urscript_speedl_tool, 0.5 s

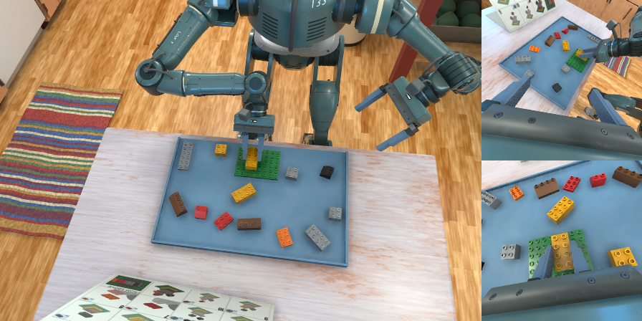R -24 926 540, -10 72 -68, -99 0 15, 30. L 268 757 514, -74 64 -20, -27 -1 96, 110. Base. Camera 1735, -5 87 49, 100 6 0

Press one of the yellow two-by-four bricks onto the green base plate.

speedl(in_tool([-0.011, 0.001, 0.010, 0.00, 0.00, 0.00]), a=5) # right
rq_move(255) # right
speedl(in_tool([0.000, 0.000, 0.000, 0.00, 0.00, 0.00]), a=5) # left
rq_move(0) # left
set_base([0.000, 0.000, 0.000])
